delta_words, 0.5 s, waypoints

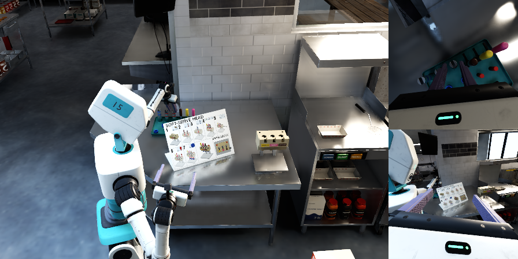R -102 954 1081, 16 7 98, 96 23 -17, 128. L -205 1291 2157, 16 91 37, 92 0 -40, 40. Base. Camera 1397, -2 56 83, 100 4 0

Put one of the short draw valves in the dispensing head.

R right 0 L right 3 down 19 away 7 tipaway 0 B500500500
